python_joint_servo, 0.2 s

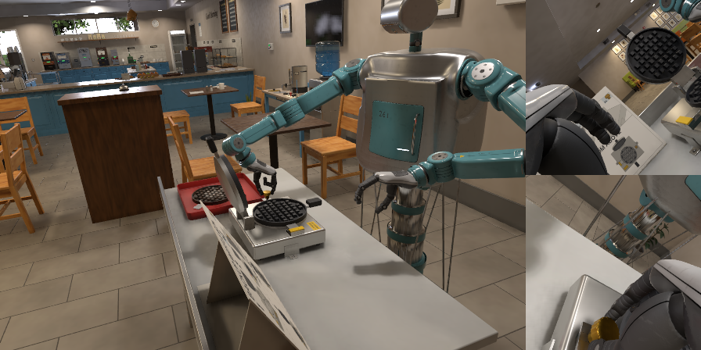R joints 65 26 -62 38 87 -107 -137, 471 -289 111, -1 0 -100, -84 54 0, 12, tips 17 28 125, 16 66 126, 7 45 63. L joints 41 62 -82 131 -32 -41 89, 409 134 189, 50 -29 -82, -71 41 -57, 58, tips 15 -10 124, 21 -83 125, 4 -83 126. Torso joints 398. Base. Camera 1175 740 652, -52 -78 -35, -81 58 -6
right.servo_j([1.134, 0.448, -1.078, 0.665, 1.524, -1.863, -2.394])
right.gripper.move(0.012)
right.move_thumb(0.017, 0.028, 0.125)
right.move_index(0.016, 0.066, 0.126)
right.move_middle(0.007, 0.045, 0.063)
left.servo_j([0.709, 1.089, -1.429, 2.293, -0.552, -0.712, 1.546])
left.gripper.move(0.058)
left.move_thumb(0.015, -0.010, 0.124)
left.move_index(0.021, -0.083, 0.125)
left.move_middle(0.004, -0.083, 0.126)
torso.move(0.398)
base.move(0.000, 0.000, 0.000)

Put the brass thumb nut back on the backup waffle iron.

right.servo_j([1.118, 0.465, -1.056, 0.680, 1.534, -1.835, -2.348])
right.gripper.move(0.000)
right.move_thumb(0.018, 0.043, 0.120)
right.move_index(0.017, 0.049, 0.120)
left.servo_j([0.710, 1.087, -1.429, 2.291, -0.550, -0.713, 1.544])
